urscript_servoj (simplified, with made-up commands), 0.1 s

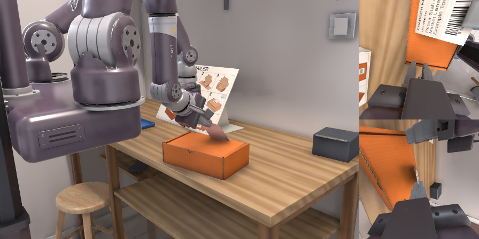R joints -29 16 65 98 16 -54 -90, 453 -30 150, 79 18 -58, 57 12 81, 0. L joints -13 57 -8 104 0 27 -64, 481 94 124, 0 0 -100, -98 -22 0, 19. Torso joints 806. Base. Camera -207 -747 428, 59 76 -26, 78 -62 -3
right: servoj([-0.5048, 0.2807, 1.1381, 1.7098, 0.2806, -0.9371, -1.5688])
right: rq_move(254)
left: servoj([-0.2250, 0.9966, -0.1482, 1.8203, -0.0051, 0.4705, -1.1195])
left: rq_move(203)
set_torso([0.806])
set_base([0.000, 0.000, 0.0000])

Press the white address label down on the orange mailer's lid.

right: servoj([-0.5179, 0.3221, 1.1786, 1.6894, 0.2810, -0.9970, -1.5478])
right: rq_move(255)
left: servoj([-0.2565, 1.0128, -0.1520, 1.7900, -0.0058, 0.4884, -1.0876])
